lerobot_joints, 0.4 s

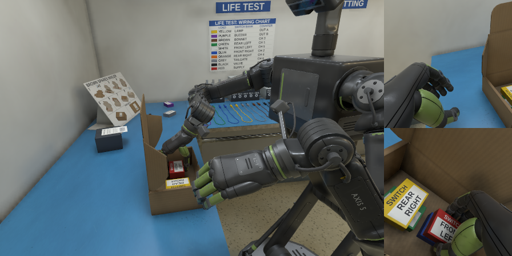R joints 69 29 -80 109 35 -91 82, 497 -69 945, 0 0 -100, 99 -11 0, 47, tips 15 12 125, 21 74 126, 4 74 126, -13 73 121, -27 72 109. L joints 21 31 10 126 55 -87 29, 472 231 1077, 22 -50 -84, -97 1 -26, 30, tips 15 -24 124, 21 -70 126, 4 -69 125, -13 -69 121, -27 -72 109. Torso joints 462. Base. Camera 604 586 1365, -24 -90 -38, -96 27 -4
{"right_j1.pos": 68.5, "right_j2.pos": 28.8, "right_j3.pos": -79.7, "right_j4.pos": 109.3, "right_j5.pos": 35.2, "right_j6.pos": -90.9, "right_j7.pos": 81.9, "right_grip.pos": 49, "right_thumb_x.pos": 15.0, "right_thumb_y.pos": 12.0, "right_thumb_z.pos": 124.6, "right_index_x.pos": 20.7, "right_index_y.pos": 73.9, "right_index_z.pos": 125.7, "right_middle_x.pos": 4.0, "right_middle_y.pos": 73.8, "right_middle_z.pos": 125.6, "right_ring_x.pos": -12.8, "right_ring_y.pos": 73.0, "right_ring_z.pos": 121.5, "right_little_x.pos": -27.5, "right_little_y.pos": 72.0, "right_little_z.pos": 108.8, "left_j1.pos": 21.0, "left_j2.pos": 30.7, "left_j3.pos": 10.1, "left_j4.pos": 126.0, "left_j5.pos": 54.5, "left_j6.pos": -86.7, "left_j7.pos": 28.6, "left_grip.pos": 31, "left_thumb_x.pos": 14.6, "left_thumb_y.pos": -24.2, "left_thumb_z.pos": 124.1, "left_index_x.pos": 21.2, "left_index_y.pos": -69.6, "left_index_z.pos": 125.7, "left_middle_x.pos": 3.7, "left_middle_y.pos": -69.3, "left_middle_z.pos": 124.8, "left_ring_x.pos": -12.6, "left_ring_y.pos": -69.2, "left_ring_z.pos": 121.0, "left_little_x.pos": -27.3, "left_little_y.pos": -71.8, "left_little_z.pos": 109.2, "t1.pos": 461.9, "forward.pos": 0.0, "left.pos": 0.0, "turn_left.pos": 0.0}

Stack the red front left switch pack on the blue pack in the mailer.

{"right_j1.pos": 68.3, "right_j2.pos": 28.8, "right_j3.pos": -79.8, "right_j4.pos": 109.2, "right_j5.pos": 34.9, "right_j6.pos": -90.7, "right_j7.pos": 82.0, "right_grip.pos": 46, "right_thumb_x.pos": 15.0, "right_thumb_y.pos": 13.0, "right_thumb_z.pos": 124.6, "right_index_x.pos": 20.7, "right_index_y.pos": 72.9, "right_index_z.pos": 125.7, "right_middle_x.pos": 4.1, "right_middle_y.pos": 72.4, "right_middle_z.pos": 124.8, "right_ring_x.pos": -12.6, "right_ring_y.pos": 71.9, "right_ring_z.pos": 121.5, "right_little_x.pos": -27.5, "right_little_y.pos": 72.3, "right_little_z.pos": 108.5, "left_j1.pos": 22.1, "left_j2.pos": 30.4, "left_j3.pos": 9.4, "left_j4.pos": 124.5, "left_j5.pos": 54.9, "left_j6.pos": -86.7, "left_j7.pos": 28.4, "left_grip.pos": 38, "left_thumb_x.pos": 14.6, "left_thumb_y.pos": -21.2, "left_thumb_z.pos": 124.1, "left_index_x.pos": 21.2, "left_index_y.pos": -72.6, "left_index_z.pos": 124.7, "left_middle_x.pos": 3.7, "left_middle_y.pos": -73.3, "left_middle_z.pos": 124.8, "left_ring_x.pos": -12.6, "left_ring_y.pos": -73.2, "left_ring_z.pos": 122.0, "left_little_x.pos": -27.3, "left_little_y.pos": -75.8, "left_little_z.pos": 109.2, "t1.pos": 461.8, "forward.pos": 0.0, "left.pos": 0.0, "turn_left.pos": 0.0}
